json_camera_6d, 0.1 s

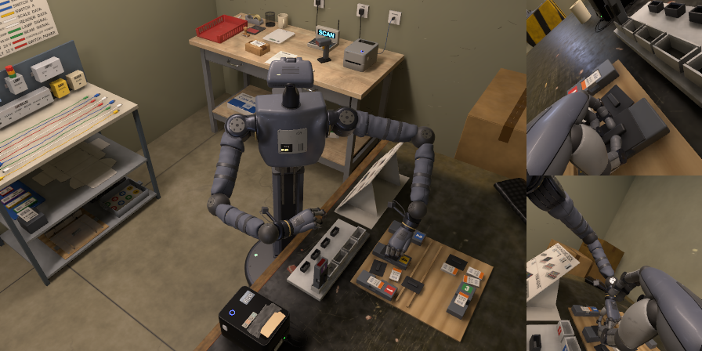R 202 172 1681, 61 24 75, 67 -66 -34, 46, tips 15 16 124, 23 77 125, 6 77 125, -10 40 66, -22 39 59. L 531 326 1840, -3 73 68, 64 -51 57, 3, tips 19 -33 106, 18 -58 108, 6 -44 65, -10 -42 58, -22 -41 52. Base. Camera 2362, -4 -75 -66
{"right": {"position": [0.202, 0.172, 1.681], "rotation": [-0.417, -0.713, 0.564, 0.672, -0.659, -0.337], "gripper": 0.046, "thumb": [0.015, 0.016, 0.124], "index": [0.023, 0.077, 0.125], "middle": [0.006, 0.077, 0.125], "ring": [-0.010, 0.040, 0.066], "little": [-0.022, 0.039, 0.059]}, "left": {"position": [0.531, 0.326, 1.840], "rotation": [-0.764, -0.453, 0.460, 0.645, -0.506, 0.573], "gripper": 0.003, "thumb": [0.019, -0.033, 0.106], "index": [0.018, -0.058, 0.108], "middle": [0.006, -0.044, 0.065], "ring": [-0.010, -0.042, 0.058], "little": [-0.022, -0.041, 0.052]}, "base": [0.000, 0.000, 0.000]}

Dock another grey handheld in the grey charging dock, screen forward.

{"right": {"position": [0.202, 0.159, 1.688], "rotation": [-0.528, -0.656, 0.540, 0.590, -0.740, -0.322], "gripper": 0.046, "thumb": [0.015, 0.017, 0.124], "index": [0.023, 0.077, 0.125], "middle": [0.006, 0.077, 0.125], "ring": [-0.010, 0.040, 0.066], "little": [-0.022, 0.039, 0.059]}, "left": {"position": [0.528, 0.307, 1.824], "rotation": [-0.752, -0.462, 0.470, 0.658, -0.490, 0.572], "gripper": 0.000, "thumb": [0.020, -0.049, 0.097], "index": [0.022, -0.041, 0.098], "middle": [0.006, -0.045, 0.064], "ring": [-0.010, -0.043, 0.056], "little": [-0.022, -0.041, 0.051]}, "base": [0.000, 0.000, 0.000]}
